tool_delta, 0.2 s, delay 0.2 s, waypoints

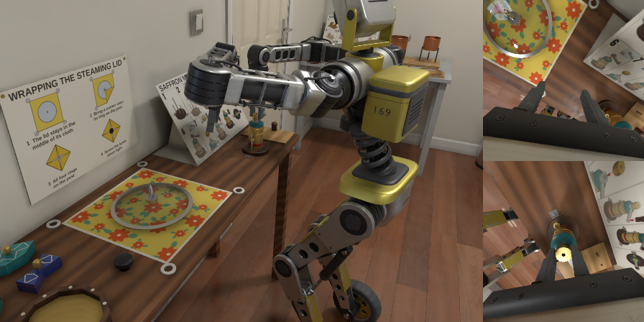R 60 500 1274, -1 100 0, -77 0 64, 26. L -81 449 1064, -17 98 2, 13 0 99, 66. Base. Camera 645, 1 48 88, 100 -1 0

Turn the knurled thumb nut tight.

R500500499500500601474 L501499499 B500500500
